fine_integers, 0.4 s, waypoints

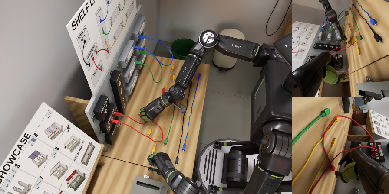R 602 65 39, 68 -19 -71, 27 96 0, 10, tips 15 29 124, 15 65 126, 6 44 74, -10 40 66, -21 39 60. L 486 344 116, 70 3 -71, -28 93 -24, 8, tips 15 -31 125, 15 -63 125, 6 -43 75, -10 -40 66, -22 -39 60. Base. Camera 365 675 1066, 20 -56 -80, -96 -28 -5
60165,6490,3882,3211,23357,-1288,1022,1531,2918,12424,1522,6503,12578,646,4377,7447,-958,4012,6630,-2119,3919,5951,48592,34367,11637,-4538,23211,-1466,754,1523,-3056,12456,1532,-6287,12541,601,-4334,7458,-994,-4035,6633,-2156,-3888,6009,0,0,0

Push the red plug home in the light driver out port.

60730,6224,2361,2754,23461,-1317,925,1503,2964,12421,1510,6526,12578,642,4373,7364,-962,4019,6502,-2076,3938,5914,48646,34341,11612,-4507,23219,-1461,733,1536,-3092,12468,1503,-6339,12548,576,-4358,7372,-1023,-4046,6584,-2124,-3894,6037,-8,-1,-3
